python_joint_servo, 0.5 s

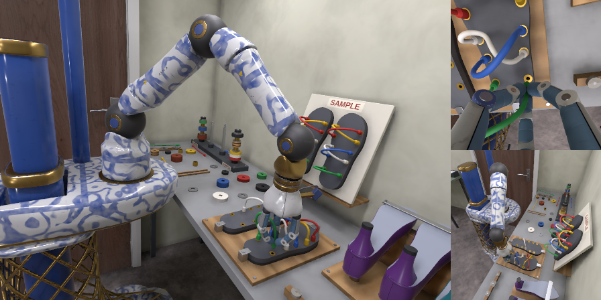R joints 44 40 -19 97 23 50 55, 333 -394 80, 6 10 -99, -64 -76 -11, 4, tips 0 -9 147, 9 6 147, -9 5 147. Torso joints 533. Base. Camera -59 -765 451, 50 82 -29, 86 -49 9
arm.servo_j([0.777, 0.695, -0.330, 1.692, 0.409, 0.879, 0.952])
arm.gripper.move(0.004)
arm.move_thumb(0.000, -0.009, 0.147)
arm.move_index(0.009, 0.006, 0.147)
arm.move_middle(-0.009, 0.005, 0.147)
torso.move(0.533)
base.move(0.000, 0.000, 0.000)

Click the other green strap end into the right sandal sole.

arm.servo_j([0.804, 0.712, -0.305, 1.730, 0.447, 0.804, 0.904])
arm.gripper.move(0.000)
arm.move_thumb(0.000, -0.002, 0.143)
arm.move_index(0.000, 0.000, 0.142)
arm.move_middle(-0.002, 0.001, 0.142)
